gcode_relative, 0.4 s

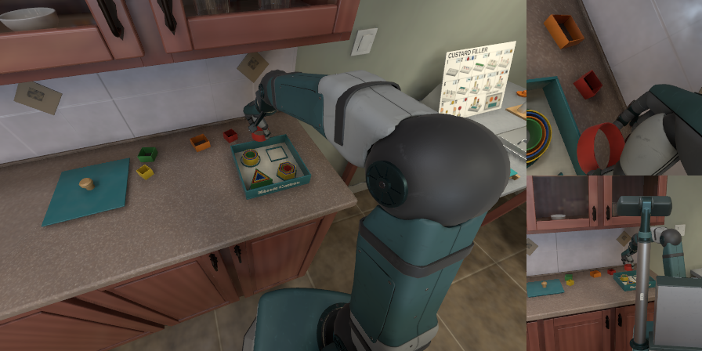R 578 253 990, 19 -18 -96, 70 71 1, 37, tips 15 10 124, 15 81 126, 6 44 71. Base. Head 6 50. Camera 17 181 1426, 64 7 -76, 11 -99 0

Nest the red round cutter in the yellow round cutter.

G91 G1 X-59.7 Y18.6 Z-1.5 A0.0 B0.1 C4.6 S34.5
